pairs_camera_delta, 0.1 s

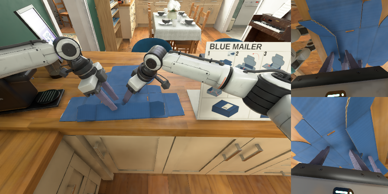R -66 -11 591, -38 43 82, -59 57 -57, 84. L -136 24 525, 35 63 69, -5 -72 69, 46. Base. Head 0 45. Camera 427, 0 -71 -70

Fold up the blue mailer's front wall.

R: position x=+6 y=+19 z=+14 rotation rx=-1.9 ry=+1.4 rz=-2.1 grip=+1 | L: position x=-2 y=+5 z=+19 rotation rx=+2.1 ry=-0.8 rz=+0.1 grip=-2 | base forward=+0 left=+0 turn_left=+0.0
